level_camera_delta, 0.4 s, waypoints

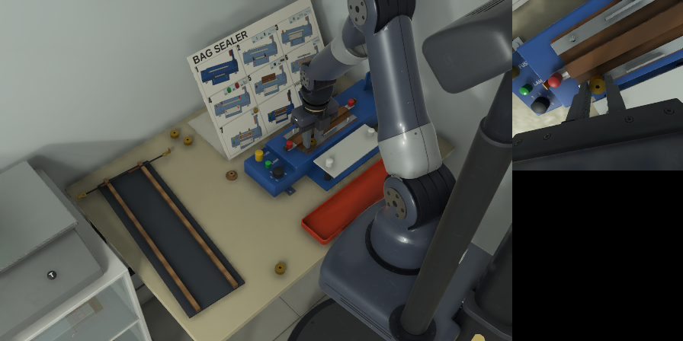R 140 1097 1031, 0 100 0, 85 0 52, 23. Base. Camera 1185, 0 76 65, 100 0 0

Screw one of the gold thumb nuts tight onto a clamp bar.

R500501500500610500477
